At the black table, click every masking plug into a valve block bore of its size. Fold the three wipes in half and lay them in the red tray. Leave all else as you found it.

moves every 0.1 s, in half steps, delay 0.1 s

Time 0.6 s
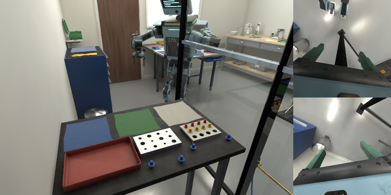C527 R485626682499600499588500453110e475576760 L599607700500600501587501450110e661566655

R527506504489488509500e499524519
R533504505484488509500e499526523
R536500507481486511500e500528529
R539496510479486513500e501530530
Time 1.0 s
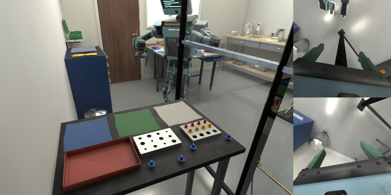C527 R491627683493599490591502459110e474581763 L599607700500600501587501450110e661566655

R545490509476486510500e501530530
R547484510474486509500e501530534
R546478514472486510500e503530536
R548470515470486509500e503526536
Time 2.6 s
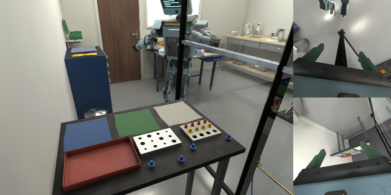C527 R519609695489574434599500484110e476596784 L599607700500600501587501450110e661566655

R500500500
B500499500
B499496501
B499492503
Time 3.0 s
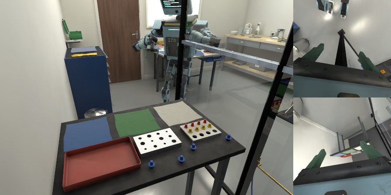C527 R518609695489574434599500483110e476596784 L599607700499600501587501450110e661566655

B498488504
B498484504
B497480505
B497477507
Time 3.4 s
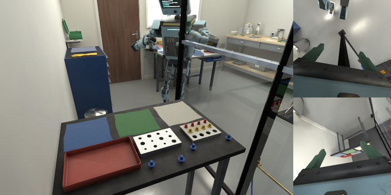C527 R515609697489574434599500484110e472596786 L595607703499600501587501451110e658566658

B496475508
B496472508
B496470508
B495467509
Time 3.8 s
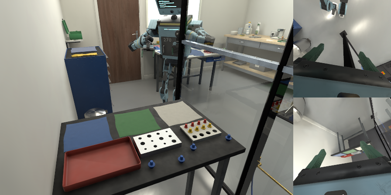C527 R508609702491574434599500487110e463596790 L588607710499600501589501454110e652566666

B495465510
B495464511
B495463511
B494462511
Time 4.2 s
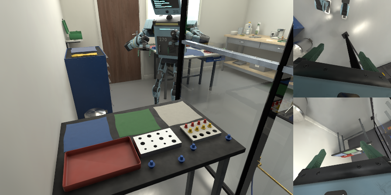C527 R497609709493574433599500490110e450596795 L578607719499600501590501456110e643566677

B494461511
B494461511
B495461512
B495461512
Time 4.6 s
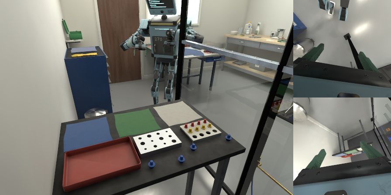C527 R486609716495574433600500493110e436596800 L566607729499600501591501459110e633566689

B495462511
B495464510
B495466510
B495468509
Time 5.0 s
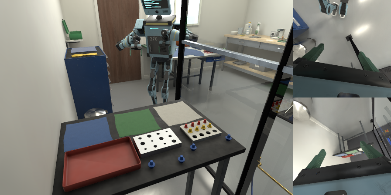C527 R475609722498574433600500497110e422596804 L554607738500600501593501462110e623566700

B495470509
B496472508
B497475507
B497478506
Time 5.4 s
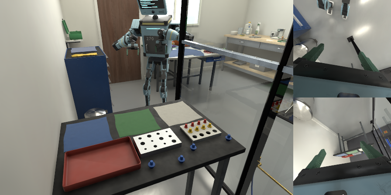C527 R466609727499574433600500499110e411596808 L545607744499600501594501465110e614566709

B497481506
B498485505
B498489503
B499492502
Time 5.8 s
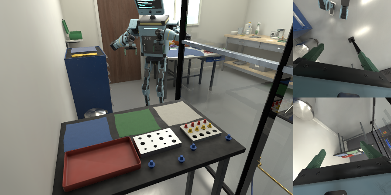C527 R461609729500574433600500501110e404596810 L539607748500600501594501466110e609566714

B499496501
hold
hold
hold
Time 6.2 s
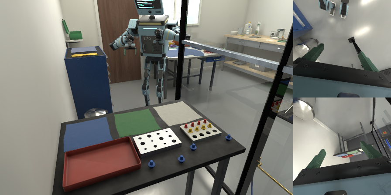C527 R460609730501574433600500501110e402596810 L538607749499600501594501466110e607566716

hold
hold
hold
hold
hold
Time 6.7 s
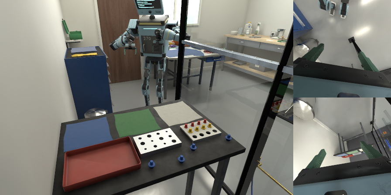C527 R460609730501574433600500501110e402596810 L539607749499600501594501466110e607566715

Re518526505
Re538552509
Re551564510
Re557562509
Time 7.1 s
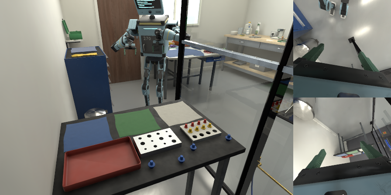C527 R460609730501574433600500501110e406601811 L538607749499600501594501466110e607566716

R500500500e561560510
R499502502e566556509
Re570554507
R500502500e575550503
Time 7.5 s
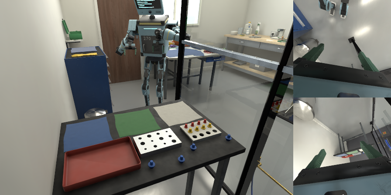C527 R460609730501574433600500501110e419614814 L539607749499600501594501466110e607565716

Re579544501
Re582538500
Re580532499
R501502503502500501500e553518500
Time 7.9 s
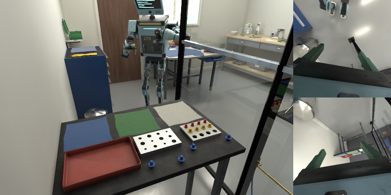C527 R460609730501574433600500501110e435624814 L539607749499600501594501466110e607566715

hold
hold
hold
hold
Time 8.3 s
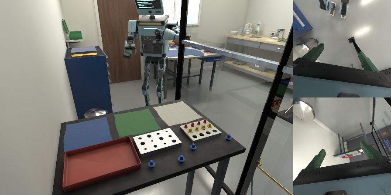C527 R460609730501574433600500501110e442626814 L538607749499600501594501466110e607565716

L495502482493502503500
L490506464486506507500
L487508452481508511500
L483510443478508511500
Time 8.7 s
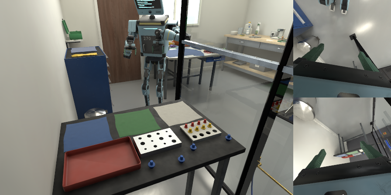C527 R460609730501574433600500501110e442626814 L537608744496600494593502464110e608565716

L481510436475510512500
L478510432471512514500
L479510428470512516500
L479510428471510514500
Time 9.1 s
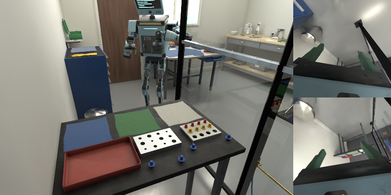C527 R460609730501574433600500501110e442626814 L533610730485596475590503456110e612566717

L479508428471510514500
L479508431471512514500e525502510
L481508436473510515500e524502511
L482506442474508514500
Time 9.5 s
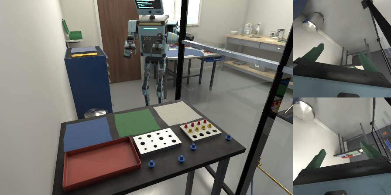C527 R460609730501574433600500501110e442626814 L528612714473586458585502448110e618567720

L485504451478508511500
L488506461483508508500
L491502477
hold
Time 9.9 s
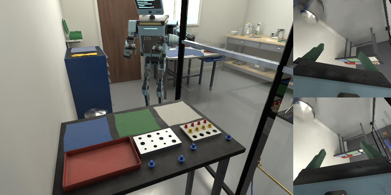C527 R460609730501574433600500501110e442626814 L525613705464577447582500443110e621569722

L500498500499500502500
hold
hold
hold
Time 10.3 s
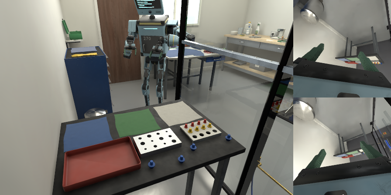C527 R460609730501574433600500501110e442626814 L525613705463577447582500443110e622569722

Le500524507
Le500548514
L500502500e498560521
L500502500e496562524
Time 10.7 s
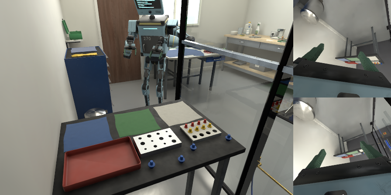C527 R460609730501574433600500501110e442626814 L525613705463577447582500443110e622574723

Le494562527
Le491564528
L500500500500500500500e487564530
Le483564532
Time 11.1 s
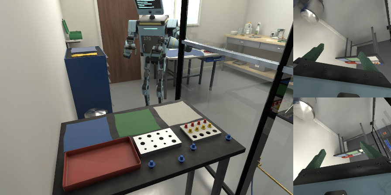C527 R460609730501574433600500501110e442626814 L525613704463577447582500443110e620588729

L500500500e478562536
L502502501e476564539
Le469562542
L500502500500500500500e465562544
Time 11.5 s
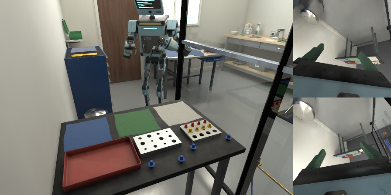C527 R460609730501574433600500501110e442626814 L525613704463576447582500443110e616601737

Le459558547
L499502502e455558549
Le449554550
L501502503e445550552
